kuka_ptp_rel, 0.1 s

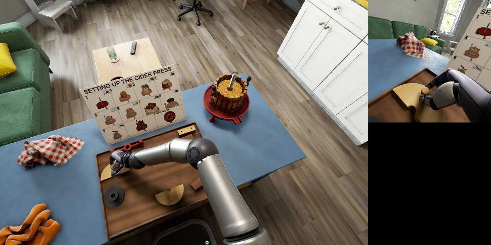R joints 93 4 48 77 26 11 -42, 538 170 41, -14 55 -82, 97 25 0, 6, tips 13 26 104, 13 51 105, 6 38 53, -8 35 47. Torso joints 731. Base. Camera 208 -47 850, 46 -18 -87, -36 -93 0

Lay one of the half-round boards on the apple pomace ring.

PTP_REL {A1 1.45, A2 -0.08, A3 -0.38, A4 1.01, A5 0.77, A6 0.05, A7 0.38}
GRIP(0.0)
SET_ring({ring_x 0.0, ring_y 0.9, ring_z 0.2})
